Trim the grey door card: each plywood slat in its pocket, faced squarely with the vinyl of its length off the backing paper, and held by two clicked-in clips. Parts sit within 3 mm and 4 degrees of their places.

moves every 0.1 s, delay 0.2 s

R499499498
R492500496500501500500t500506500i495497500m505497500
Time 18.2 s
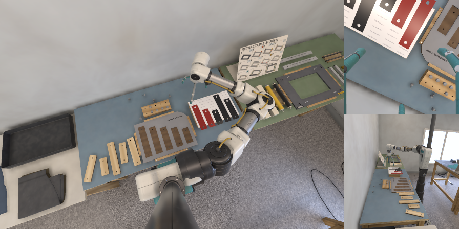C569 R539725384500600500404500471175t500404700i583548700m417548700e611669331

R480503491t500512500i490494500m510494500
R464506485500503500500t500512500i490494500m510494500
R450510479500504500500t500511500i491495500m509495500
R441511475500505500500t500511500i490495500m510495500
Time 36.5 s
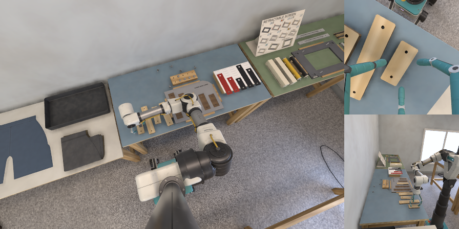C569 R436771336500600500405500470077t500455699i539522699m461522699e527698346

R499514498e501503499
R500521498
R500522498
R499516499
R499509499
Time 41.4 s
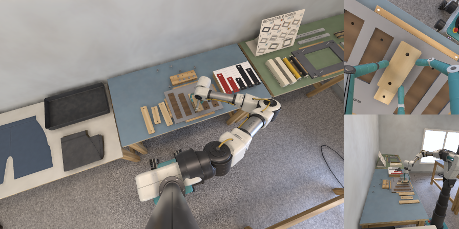C569 R559770382500600500405500469069t500461701i537520700m463520700e620668320

R564501523
R554509518
R540515513
R523514507
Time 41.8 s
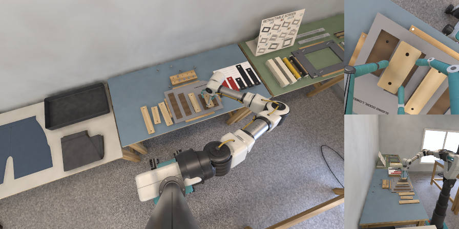C569 R580771390500600500405500469069t500461701i537520700m463520700e624665315

hold
hold
R500499499
hold
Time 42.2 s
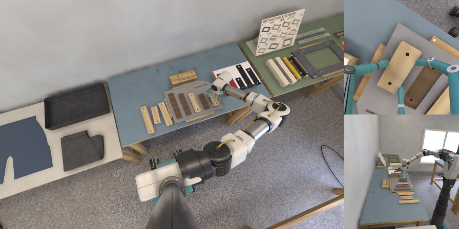C569 R586775392500600500405500469069t500461701i537520700m463520700e623666315

hold
R498499499501499503500
R498499499501499505500
R498500499
R498501499501500503500
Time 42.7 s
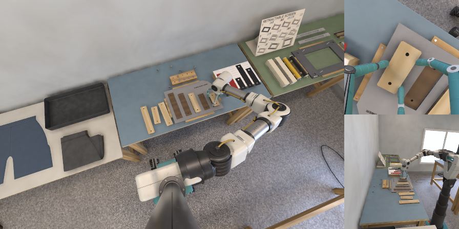C569 R586775392499600500405499469069t500461701i537520700m463520700e624666315

R498501499
R499501499
R499500498
R500499497
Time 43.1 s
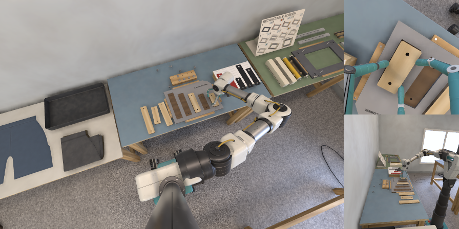C569 R585776392496600501405496468069t500461701i537520700m463520700e624666314

R499499497499500500500
R499499498498500499500
R500499500
Re497499505
